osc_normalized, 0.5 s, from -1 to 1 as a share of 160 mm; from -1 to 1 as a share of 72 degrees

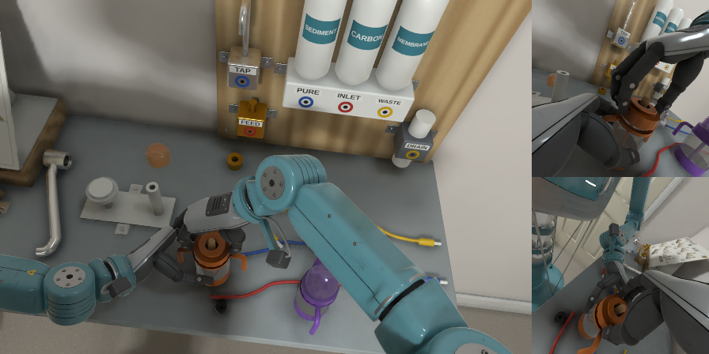R 437 -53 108, 1 -1 -100, -28 96 -1, 50, tips 15 14 124, 22 80 125, 4 79 125. L 435 -48 47, 31 -85 -42, -94 -34 0, 51, tips 16 -13 125, 22 -79 125, 4 -79 125. Base. Camera 185 -211 731, 54 18 -82, 42 -90 8

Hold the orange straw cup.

[-0.021, -0.002, -0.009, -0.002, 0.007, -0.671, 0.26, 0.000, 0.000, 0.000, 0.000, 0.000, 0.000, 0.000, 0.000, 0.000, 0.000, 0.000, 0.000, 0.000, 0.000, 0.000, 0.24, 0.000, 0.000, 0.000, 0.000, 0.000, 0.000, 0.000, 0.000, 0.000, 0.000, 0.000, 0.000]
